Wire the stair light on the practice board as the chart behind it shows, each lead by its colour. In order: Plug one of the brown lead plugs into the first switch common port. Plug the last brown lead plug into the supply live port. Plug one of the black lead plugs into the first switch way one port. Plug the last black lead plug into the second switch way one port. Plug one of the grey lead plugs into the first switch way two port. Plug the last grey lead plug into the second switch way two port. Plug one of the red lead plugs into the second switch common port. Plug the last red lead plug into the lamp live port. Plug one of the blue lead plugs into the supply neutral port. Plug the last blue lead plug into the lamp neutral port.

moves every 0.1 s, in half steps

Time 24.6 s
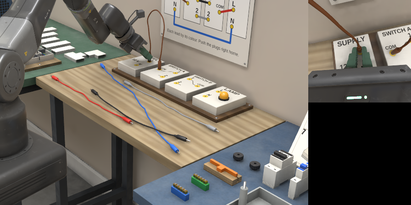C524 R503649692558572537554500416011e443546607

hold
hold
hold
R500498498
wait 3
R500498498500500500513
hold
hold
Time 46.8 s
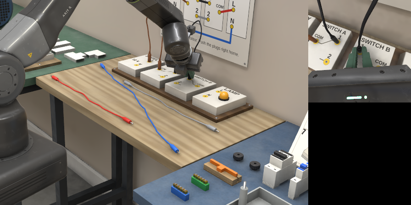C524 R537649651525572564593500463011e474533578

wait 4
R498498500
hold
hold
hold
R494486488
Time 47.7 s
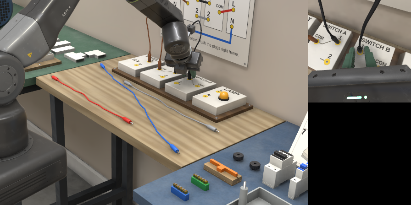C524 R537648651525572564593500463023e474533578

R488470476
R480456470496502502500
R476454470490502504500
R476462478484504506500
R480474486480508508500
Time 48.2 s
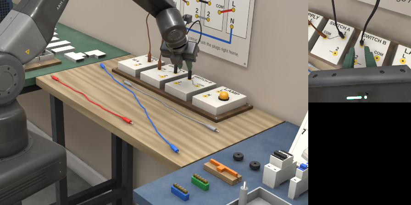C524 R533640645525576561593500462023e467524574

R482482494478510510500
R482484496474514512500
R476482494468518517500
R470478494462522521500
R466478497460528523500
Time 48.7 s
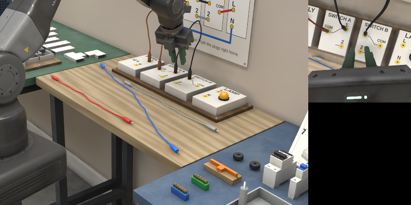C524 R527634643519593533586501449023e460522577

R464482499462532525500
R460488503464534529500
R458490505466534531500
R458494505470536530500
R458496507474538530500
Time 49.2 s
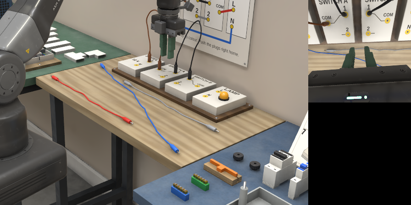C524 R516631645498600498566500425023e459530587

R460498509479542532500
R460500509483544532500
R462504509486544530500
R462506511488544530500
R464508511492546530500
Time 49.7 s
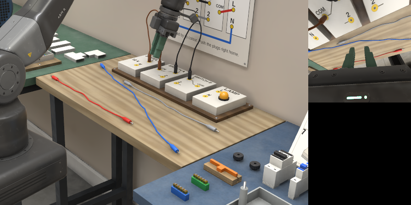C524 R506632648467594489530500405023e465540592

R464510511496548528500
R466512511498550526500
R468512511500552524500
R470514512502552522500
R472516510504552520500
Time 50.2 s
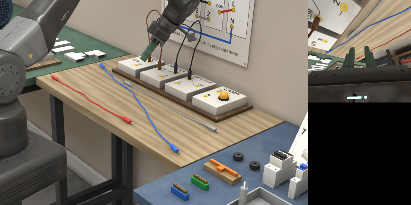C524 R497635651445583509484500401023e469541590

R474518510506552518500
R476518510506552516500
R478520510508554514500
R478524510508554512500
R478528512508552510500
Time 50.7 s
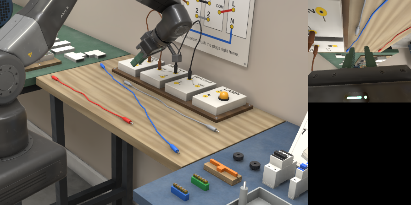C524 R491641654446573542439500421023e470535584

R480536512508550508500
R484538510506532504500
R488534506502514500500
R494522504
hold
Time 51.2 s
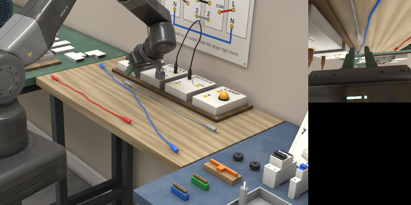C524 R487650657456570557421500439023e469535584

hold
hold
R494518508502498500500
R490536516502496500500
R490544516
R490538512500498500500
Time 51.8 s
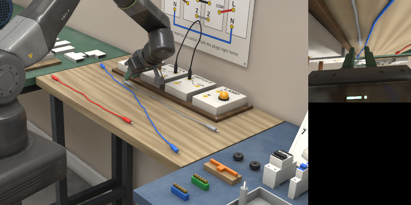C524 R486657660455569556422500437023e470540588

R492528508
R494520504
hold
hold
R498500498500500500478
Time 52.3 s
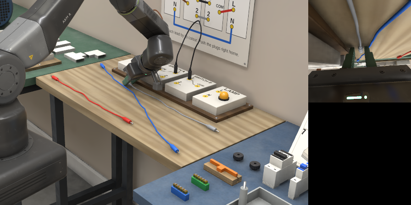C524 R485661661455569556422500437023e471544590

hold
hold
hold
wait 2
R500476498496498496500
R502454496490494492500
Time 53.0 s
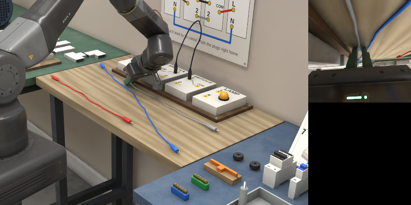C524 R485661661455570556422500437011e470542590

R508440496480484482500
R514442494470478472500
R520444494465474465500
R524448492467474463500
R528454490469474460500
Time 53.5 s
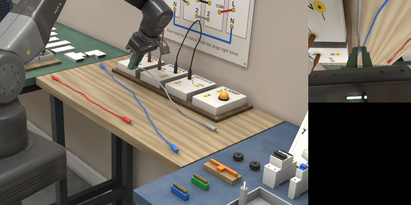C524 R489645659467591527436500423011e459533590

R532458489469474460500
R534466489471474458500
R534470489473474456500
R534474489477474454500
R536478491479474454500
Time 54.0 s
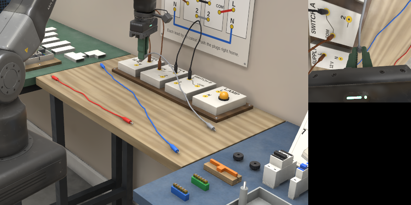C524 R498636657502600499457500410011e449531593

R536486489481474454500
R536492489481474452500
R534496491485474452500
R534500493487474452500
R532508493491474452500
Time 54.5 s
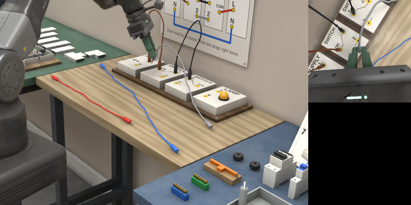C524 R508634655545589490479500402011e443531596

R530516496493476454500
R526526498495480464500
R520534500498486476500
R514532498
R506522498
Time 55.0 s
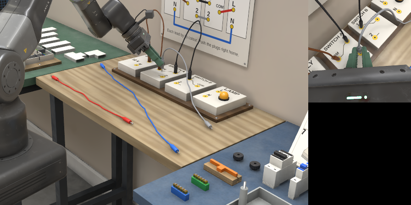C524 R514642655569572496494500400011e444536599

R500510498
hold
hold
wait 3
R502498496
hold
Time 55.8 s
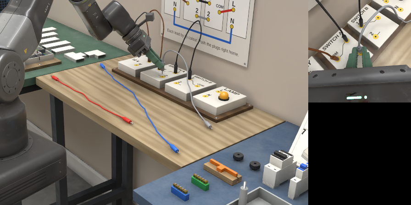C524 R514643655569573496494500400011e444537600

hold
hold
R500504498
R502510496
R502514496
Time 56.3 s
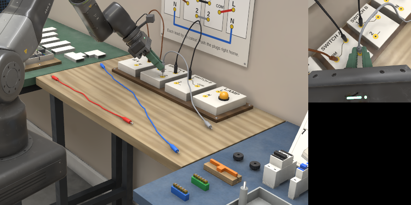C524 R515645655569573496494500400011e445537600

R500516498
R500520498
R500528498
R500530498
R502530498
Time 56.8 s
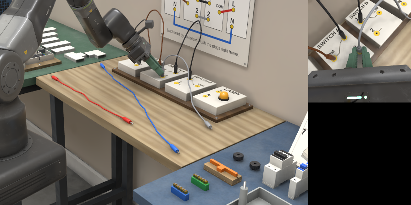C524 R514649655570571496494500400011e446541602

R502528498
hold
R502518496
R502506496
R502500496
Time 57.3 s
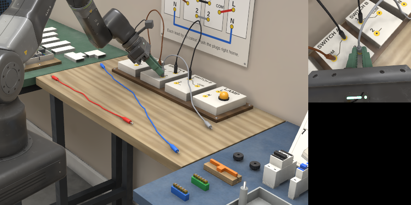C524 R514649655570572496494500400011e446541602

R502496496
R502494496
hold
hold
R500498496
hold
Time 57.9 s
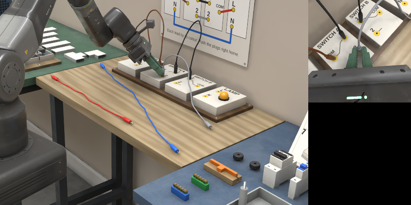C524 R514649655569573496494500400011e446540602

hold
hold
R500498498500500500500
hold
hold
hold
R500498498500500500513
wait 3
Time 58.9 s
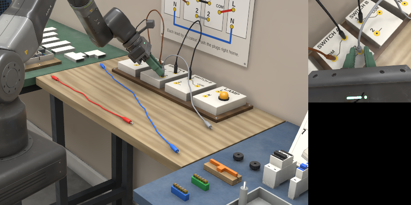C524 R514649655569573496494500400024e446540602

hold
hold
R488484496
R478466492500502500500
R475448468500506506500
R483442442502512514500
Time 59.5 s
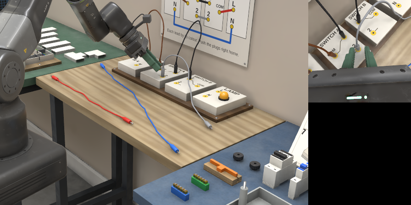C524 R511643652567574495492500400024e443534599

R503452430504520528500
R519472430507528538500
R527486432509532544500
R529490434513534544500
R531492433515534544500
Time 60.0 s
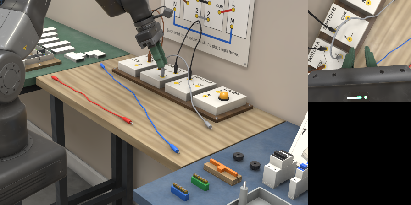C524 R515635634537592488468501405024e449523586

R531494433517534542500
R533498435521532540500
R533500437523532538500
R533500437525534538500
R535502437527532536500
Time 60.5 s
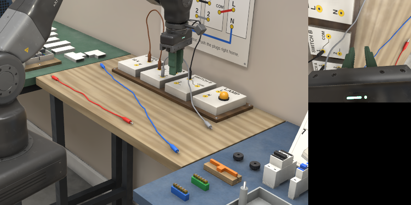C524 R525635618499600502440501420024e464522573

R535504437531532534500
R535504437533532531500
R535506437532532529500
R535508439534532527500
R535510441536534525500
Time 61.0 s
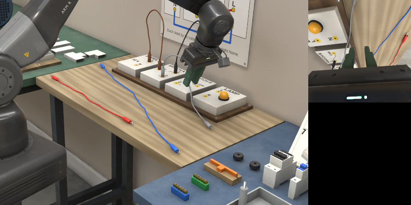C524 R535637601476591535419501441024e481524557

R535512439538534523500
R537516441538532521500
R537518441540530519500
R537528443538528515500
R537536445530524510500
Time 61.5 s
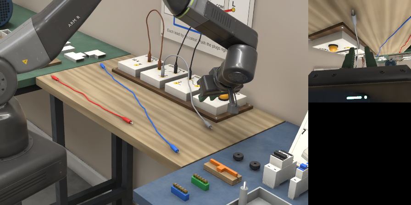C524 R546642585476566571405500468024e497533538

R523538468518514506500
R510534490
R500520502
R498506500
hold
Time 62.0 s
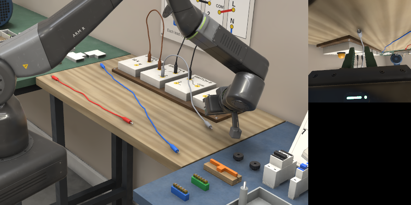C524 R549649581479560577404500474024e503540534

hold
hold
hold
R496498502
R494498502
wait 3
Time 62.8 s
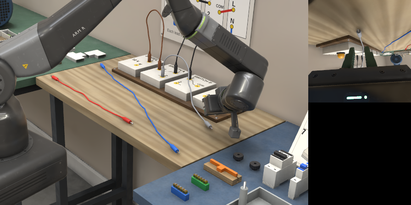C524 R549649581479560577404500474024e503540534

R482496496496484498500
R468492491492464496500
R466490491490454494500
R472492492490450494500
R476494494490448494500
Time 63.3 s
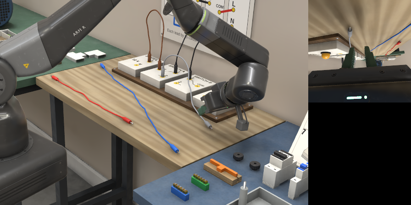C524 R544648580462565566414501450024e502541538

R478494496492446494500
R478494496494446494500
R480494498496448496500
R482494498496448496500
R482494498496446494500
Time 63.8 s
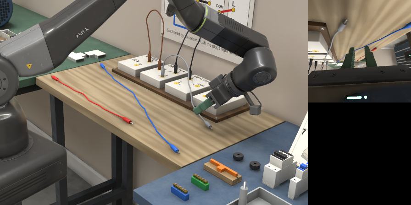C524 R538647579438571534452500412024e503545548

R482494502498446494500
R484494504498448496500
R490494506498448496500
R496496510500446496500
R500498512500446496500
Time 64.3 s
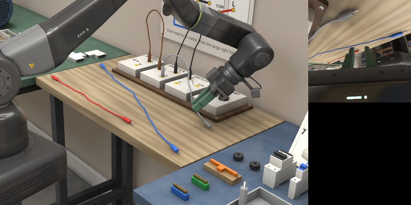C524 R536646580433574500501500400024e500550560

R502500510500448496500
R504498510500448496500
R506498508502446496500
R504502508502446498500
R506502508500448498500
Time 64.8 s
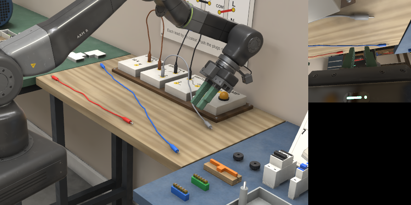C524 R538646583443576469549501413024e496554571

R506500508500448496500
R506500506502446496500
R506500504502446498500
R506502506502448498500
R506502506502448498500
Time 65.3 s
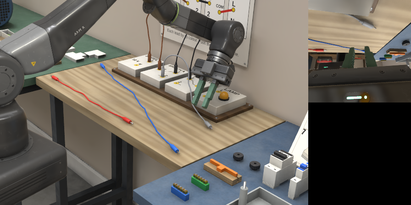C524 R540647585466578447584500446024e490553579

R504502506502446498500
R504500504500446498500
R506500504500448498500
R506502504502448500500
R506502506502446500500
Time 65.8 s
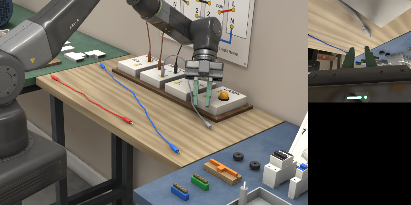C524 R542647586496579439600500493024e482546583

R508502506502446500500
R510504506502450500500
R516510508502466500500
R520512510500482498500
R514510506
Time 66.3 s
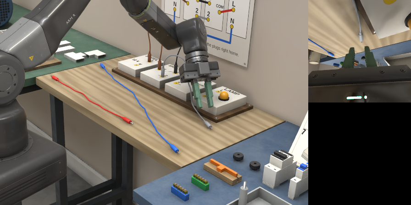C524 R546650588518579442595500530024e478543583

R502502502500498500500
hold
R498498498
hold
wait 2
R500498498
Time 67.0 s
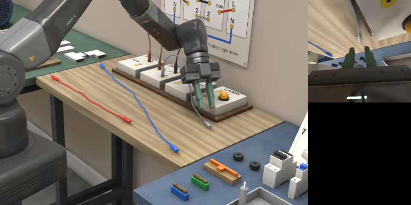C524 R546650589519579442595500531024e479543584

hold
hold
hold
R500520490502500500500
R502540484
R504546482502498500500
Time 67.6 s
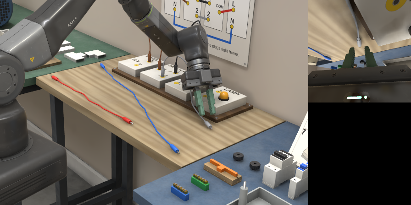C524 R547656586519580443595500531024e480545584

R504540484
R502530488
R500520492
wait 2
R500502498500500500477
hold
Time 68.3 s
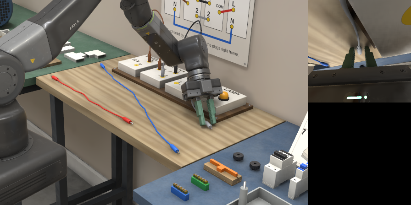C524 R548662585519580443595500532024e483549584

hold
hold
hold
hold
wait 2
R496480500504500500500
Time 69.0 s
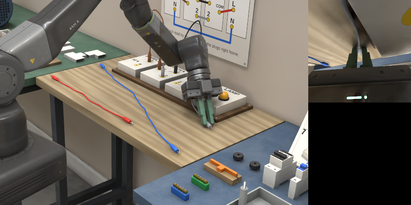C524 R548661585519580443595500531011e483549584

R494456506508502502500
R484432524522506506500
R475428544538512511500
R469434557548514513500
R469446563550514513500
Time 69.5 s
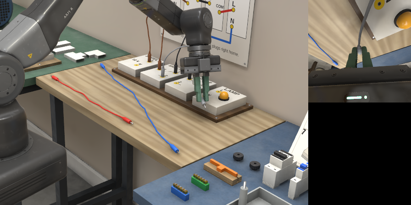C524 R542645594508594468597499523011e476534577

R471456564552514511500
R471462564554514509500
R471468564554514509500
R471474566554514509500
R471480566554514507500
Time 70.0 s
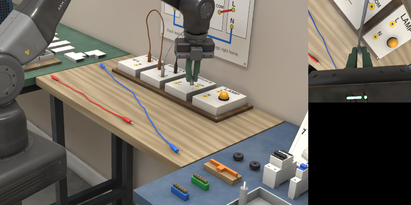C524 R535637612499599516599500510011e471523568

R471482564554514503500
R473486564554514503500
R475490564552514501500
R477496560550512501500
R479502558548512499500
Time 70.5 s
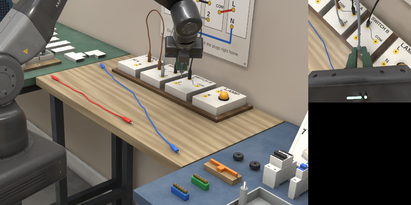C524 R528634630502580560600500497011e470519563

R483510554544512497500
R487516550540510497500
R491528542528506498500
R497536534516504498500
R496534520
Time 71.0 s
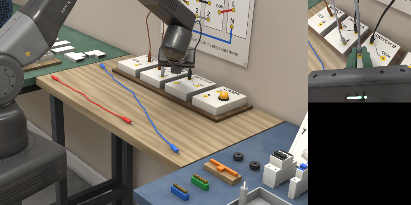C524 R526641641508562578599499490011e476525565

R496524506
hold
R498502498
hold
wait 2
R498506500
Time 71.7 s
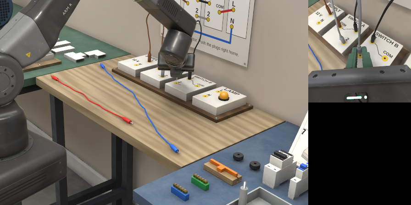C524 R526643642508562578600499490011e478527567

R496512500
R498516500
R498516500
R498520500
R498524498
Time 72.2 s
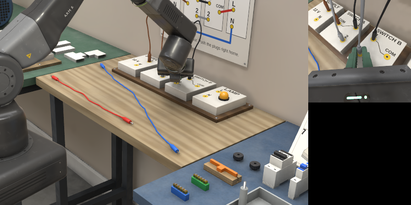C524 R526648642508562578600499490011e480530568

R498530500
R498534500
R498530500
hold
R498520500
